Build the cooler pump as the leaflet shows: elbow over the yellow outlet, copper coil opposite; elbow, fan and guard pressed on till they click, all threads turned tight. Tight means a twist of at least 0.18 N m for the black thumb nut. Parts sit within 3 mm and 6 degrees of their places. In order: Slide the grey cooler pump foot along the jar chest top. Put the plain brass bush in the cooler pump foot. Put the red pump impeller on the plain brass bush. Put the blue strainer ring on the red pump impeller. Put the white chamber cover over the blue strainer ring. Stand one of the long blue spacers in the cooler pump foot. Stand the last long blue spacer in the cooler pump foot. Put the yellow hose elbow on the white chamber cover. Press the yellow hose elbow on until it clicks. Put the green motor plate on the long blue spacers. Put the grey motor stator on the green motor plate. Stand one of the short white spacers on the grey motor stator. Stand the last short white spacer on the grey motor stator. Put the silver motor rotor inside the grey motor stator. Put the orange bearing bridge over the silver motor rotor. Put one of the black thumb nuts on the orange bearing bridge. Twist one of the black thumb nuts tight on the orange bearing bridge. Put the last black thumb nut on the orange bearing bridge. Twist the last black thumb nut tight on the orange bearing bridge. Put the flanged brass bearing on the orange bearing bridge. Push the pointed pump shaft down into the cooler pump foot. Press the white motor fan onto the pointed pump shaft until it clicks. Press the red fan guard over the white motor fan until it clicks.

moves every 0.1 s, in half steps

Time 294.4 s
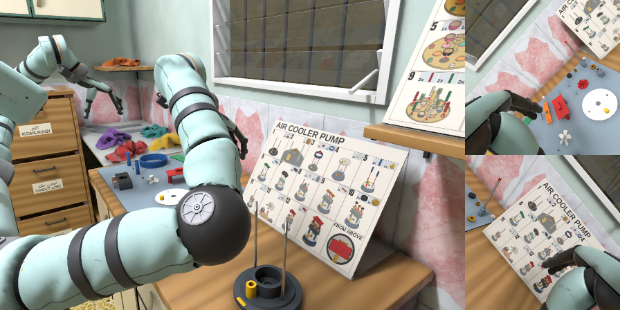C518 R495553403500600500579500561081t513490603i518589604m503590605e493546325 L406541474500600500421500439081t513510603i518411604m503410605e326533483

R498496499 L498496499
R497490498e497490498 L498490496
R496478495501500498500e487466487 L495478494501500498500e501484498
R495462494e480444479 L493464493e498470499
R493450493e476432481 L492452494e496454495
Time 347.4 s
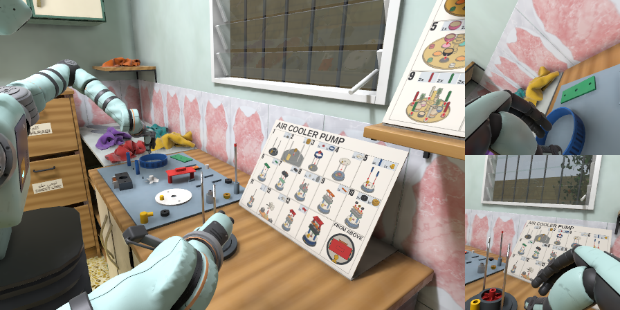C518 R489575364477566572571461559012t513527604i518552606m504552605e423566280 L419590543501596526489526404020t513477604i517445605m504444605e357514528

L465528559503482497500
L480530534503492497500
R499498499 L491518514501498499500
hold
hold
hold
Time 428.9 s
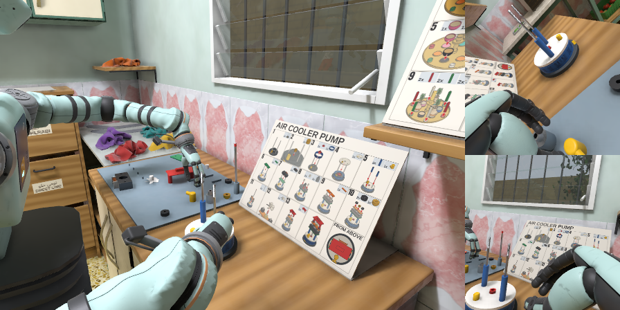C518 R489575364477566572571461559012t513527604i518552606m504552605e422566280 L470596474500600501441499581034t513484604i518437606m503437606e390545521

L497498500497596500500
L497498500499596501500
L499498499500596500500
L499496499500588500500
L497496500501554501500
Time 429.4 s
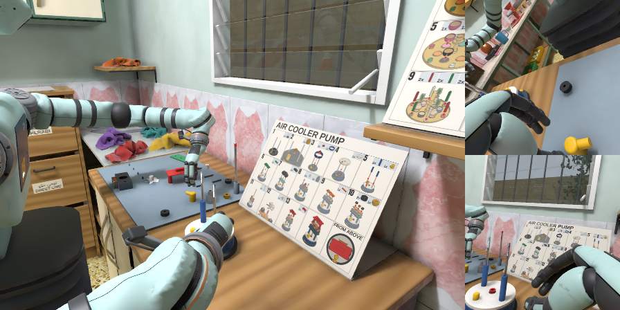C518 R489575363477566572571461559012t513527604i518552606m504552605e422566280 L470595474501600499522501598034t513484604i518437606m503437606e405548508

L497498500501518501500
hold
hold
L496498501
hold
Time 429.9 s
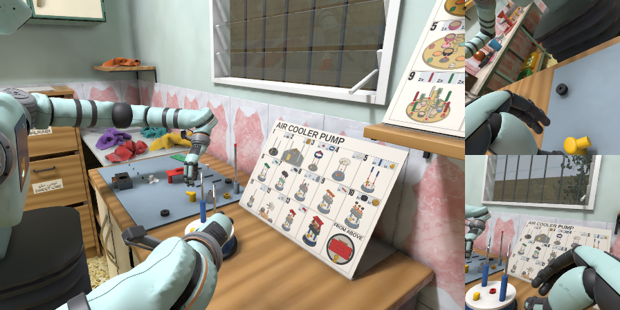C518 R489575363477566572571461559012t513527604i518552606m504552605e422566280 L470596474500600500525500597034t513484604i518437606m503437606e407548506

L494504500501498499500
L490516501501492499500
L489526503500490500500
L490534501500492500500
L494536500500494500500
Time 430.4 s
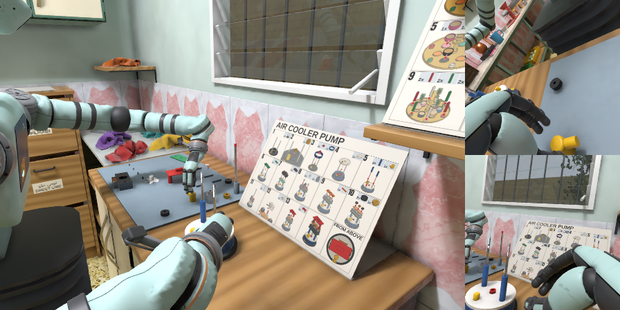C518 R489575363477566572571461559012t513527604i518552606m504552605e422566280 L468602474500600500520500598034t513484604i518437606m503437606e405552508

L496534499
L497524500
hold
L496500501
Lt500497501i500504500m501503500
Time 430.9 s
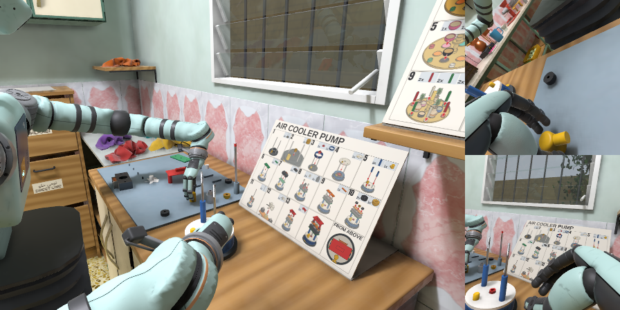C518 R489575363477566572571461559012t513527604i518552606m504552605e422566280 L468607474500600500518500598034t513484604i518437606m503437606e404555507

Lt500495501i500506500m501506500
Lt500495500i500506500m500506500
Lt500494500i500506500m500506500
Lt500494500i500506500m500506500
Li500506500m500506500
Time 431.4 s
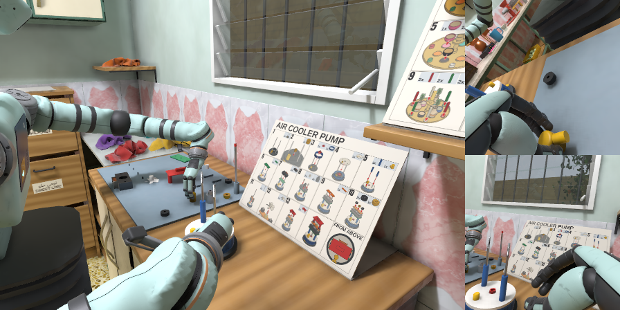C518 R489575363477566572571461559012t513527604i518552606m504552605e422566280 L468607474500600500518500598018t513477605i518447606m504446606e404555507

Lt500495500i500506500m500506500
Lt499500499i500506499m500501499
Lt500496499i499502499m500502499
Lt500490497i499504498m500504498
Lt501485496i499506498m500505498
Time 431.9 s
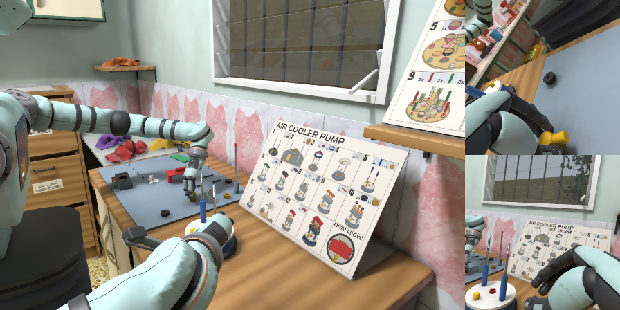C518 R489575363477566572571461559012t513527604i518552606m504552605e422566280 L468607474500600500518500598015t513476605i518450605m503448606e404555507

hold
hold
hold
L499470496t500488497i500507497
L499442490
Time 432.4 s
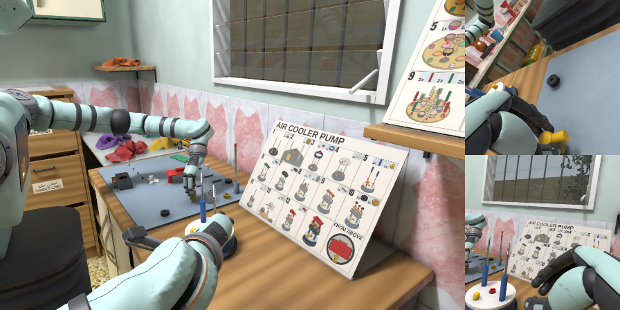C518 R489575363477566572571461559012t513527604i518552606m504552605e422566280 L468603473500600500518499598014t513475605i518450605m503448606e404554507

L500436480500492500500
L502440467500484500500
L503442452500476500500
L505442439499468501500e503468506
L505440431497464500500t501487496m501506498e506462503
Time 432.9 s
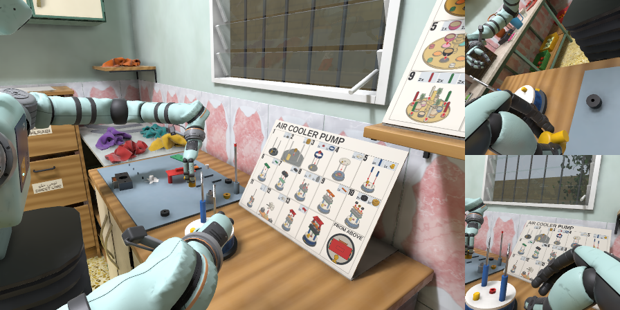C518 R489575363477566572571461559012t513527604i518552606m504552605e422566280 L470589462500600501500499600013t513475605i518451605m503448606e405545510

L506436427499462499500t501486496i499508498e509464497
L507434424499462499500t501484495i499509497m500507497e514460492
L507436424497464500500
L507436424499464499500
L507436424499464499500t501484495
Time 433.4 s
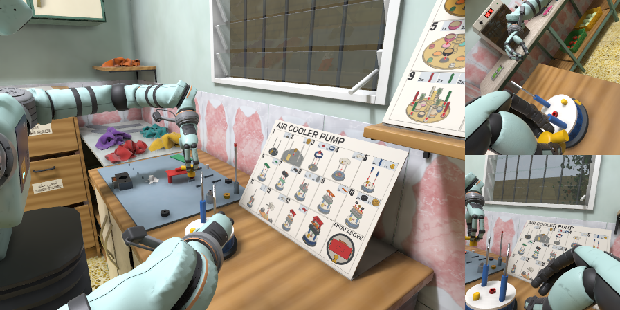C518 R489575363477566572571461559012t513527604i518552606m504552605e422566280 L473570439500600501462499593013t513475605i518451605m503448606e408533507

L505436425499464499500
L506436427499462499500
L506438427499462499500
L505442431499464499500
L503456441499466499500
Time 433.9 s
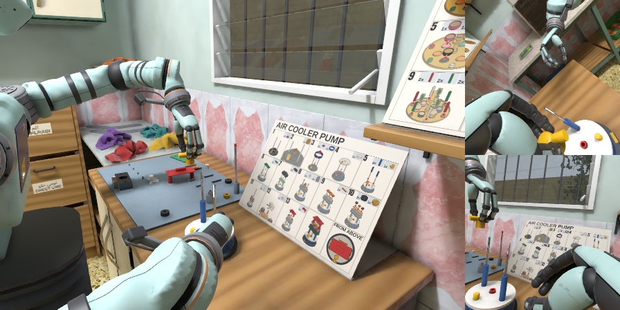C518 R489575363477566572571461559012t513527604i518552606m504552605e422566280 L475554419500600501433499574013t513475605i518451605m503448606e414515496

L502476451499468499500
L502500459499476499500t500486496i499507498m501506498
L503522463499486499500t500488497i499506498
L500542475500494500500
L499556487
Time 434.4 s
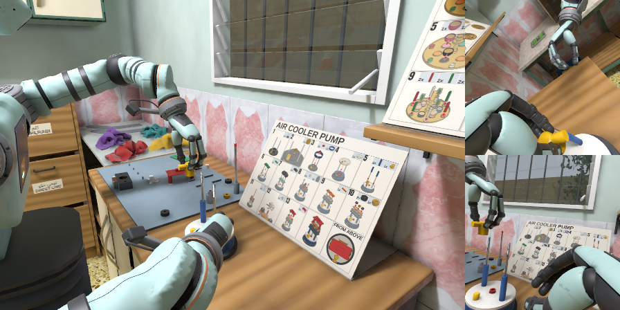C518 R489575363477566572571461559012t513527604i518552606m504552605e422566280 L476560409500600501422499562013t513475605i518451605m503448606e418510486

L497562497
L494562500
L496562501e507534501
L497562500e509534497
L497564500e509538497
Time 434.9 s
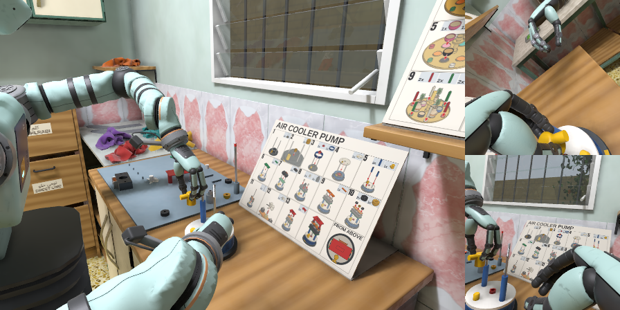C518 R489575363477566572571461559012t513527604i518552606m504552605e422566280 L476578409500600500422500562013t513475605i518451605m503448606e421519486

L497562503
L497556503
L497550500
L497528500
L496506501
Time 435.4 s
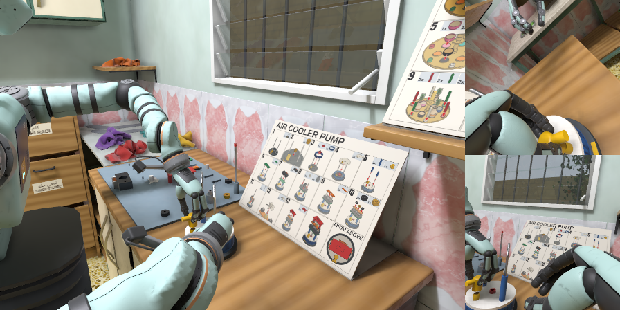C518 R489575363477566572571461559012t513527604i518552606m504552605e422566280 L476591409500600500422500562013t513475605i518451605m503448606e422528486

hold
hold
L497498500500502500500
L499498499499506499500
L499498499499506499500
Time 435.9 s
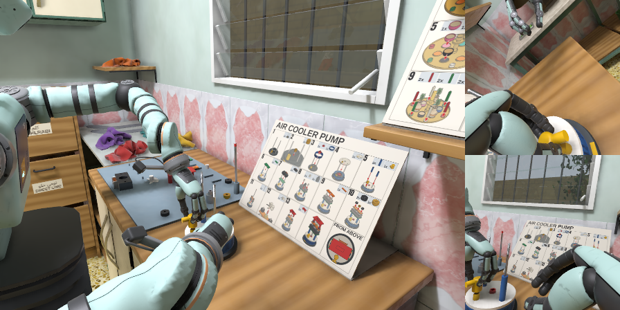C518 R489575363477566572571461559012t513527604i518552606m504552605e422566280 L476591409500600500424500565013t513475605i518451605m503448606e422529486

L497498500500506500500
L496500499500506500500
L499504499500506500500
L499504501
L500502503
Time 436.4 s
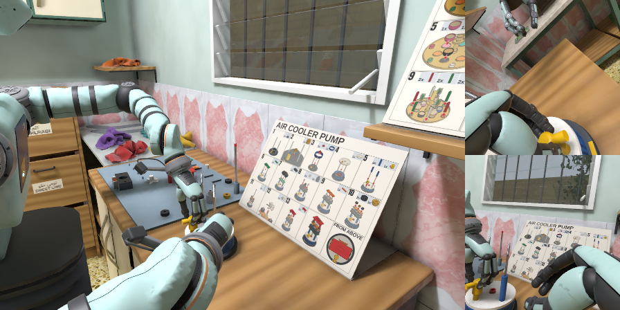C518 R489575363477566572571461559012t513527604i518552606m504552605e422566280 L476593408500600500426500568013t513475605i518451605m503448606e422531486

L497500503
L493498501
L493498499
L494498497
L497498497
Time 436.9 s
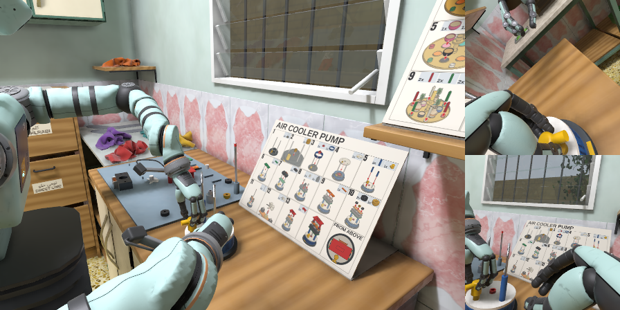C518 R489575363477566572571461559012t513527604i518552606m504552605e422566280 L476593408500600500426500568013t513475605i518451605m503448606e422531486

L501500499
L501500501
L499498504
L497500503
L496502501
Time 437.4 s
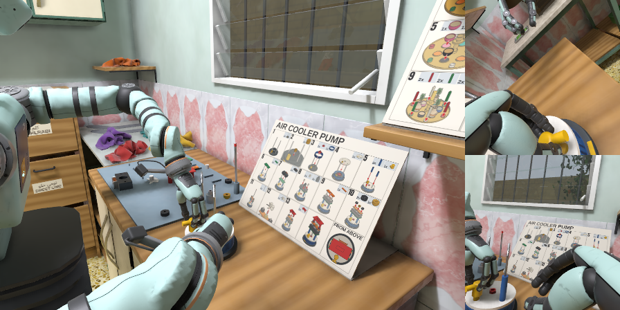C518 R489575363477566572571461559012t513527604i518552606m504552605e422566280 L476594408500600500426500568013t513475605i518451605m503448606e422531486

hold
hold
hold
L496504501
L496508501t499491497i500505498m501504498
L497504500t500497499i500502499m500501499
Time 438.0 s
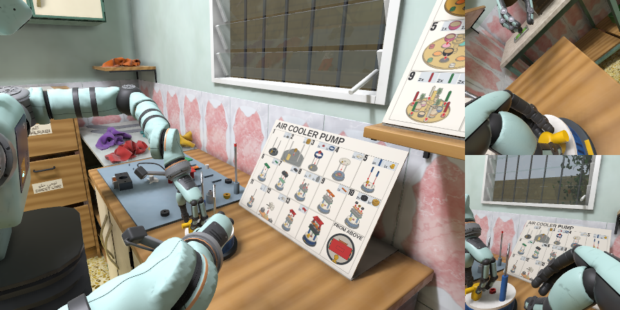C518 R489575363477566572571461559012t513527604i518552606m504552605e422566280 L476596408500600500426500568013t513475605i518451605m503448606e422533486

L497500500t500501500i500499500m500499500
Lt500501500i500498500m500499500
Lt500502500i500498500m500498500
Lt500502500i500498500m500498500
Lt500505500i500493500m500495500
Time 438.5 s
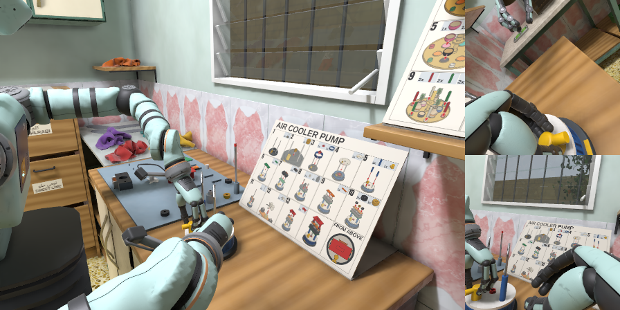C518 R489575363477566572571461559012t513527604i518552606m504552605e422566280 L476596408500600500426500568019t513478605i518448605m503445606e422533485

Lt500505500i500491500m500493500
Lm500495500
hold
Lt500500499
Lm500500499
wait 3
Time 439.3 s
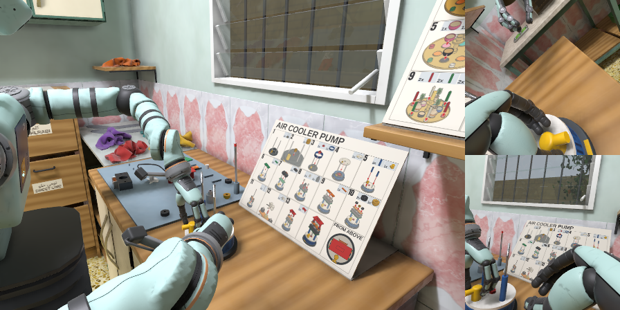C518 R489575363477566572571461559012t513527604i518552606m504552605e422566280 L476596408500600500426500568030t513482604i518439605m503439605e422533485

L497488503
L499478504
L499476504
L500478503
L499484501
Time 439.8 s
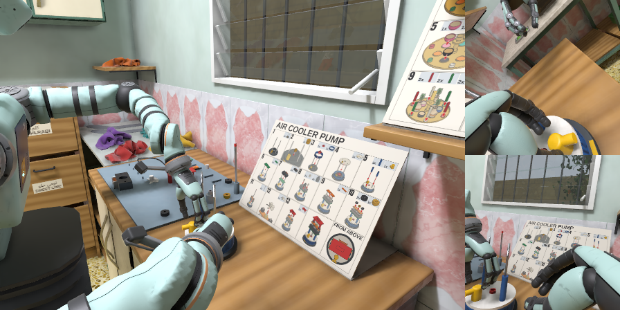C518 R489575363477566572571461559012t513527604i518552606m504552605e422566280 L477592409500600500426500568030t513482604i518439605m503439605e422530486

hold
hold
Lt500498500i500503500m500502500
Lt500496500i500505500m500504500
Lm500504500
Li500505500m500504500
